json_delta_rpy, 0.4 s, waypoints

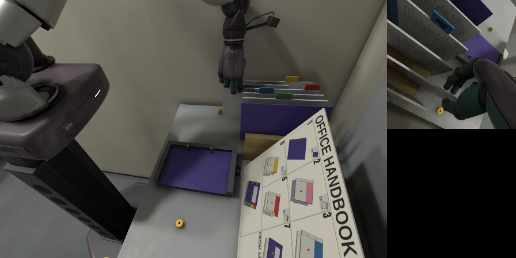R 493 315 165, 0 31 -95, 0 -95 -31, 14, tips 15 32 124, 24 61 126, 6 61 125, -10 40 66, -21 39 59. Base. Camera 535 -267 586, -25 64 -72, 97 22 -13

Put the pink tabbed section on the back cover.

{"arm": {"position": {"x": 5.5, "y": -1.4, "z": -2.9}, "rotation": {"roll": 0.0, "pitch": -0.1, "yaw": 0.1}, "grip": 0.00, "thumb": {"thumb_x": 0.1, "thumb_y": 7.5, "thumb_z": 0.0}, "index": {"index_x": 0.0, "index_y": -10.0, "index_z": 0.0}, "middle": {"middle_x": 0.0, "middle_y": -7.0, "middle_z": 0.0}, "ring": {"ring_x": 0.0, "ring_y": 0.0, "ring_z": -0.8}, "little": {"little_x": 0.4, "little_y": -0.7, "little_z": 0.3}}}
